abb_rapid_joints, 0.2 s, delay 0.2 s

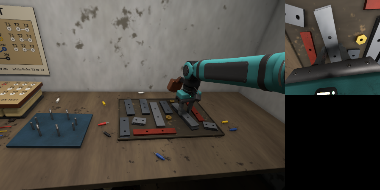R joints -20 9 100 0 71 -5, 699 231 35, 0 0 -100, -42 91 0, 40. Camera 53 405 465, 87 6 -48, 11 -99 7
MoveAbsJ [-20.0,9.4,99.7,-0.2,70.6,-4.9], vmax, fine, tool0;
g_MoveTo 39.7;

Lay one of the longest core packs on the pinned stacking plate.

MoveAbsJ [-23.5,8.4,92.4,0.2,78.7,-6.8], vmax, fine, tool0;
g_MoveTo 29.5;
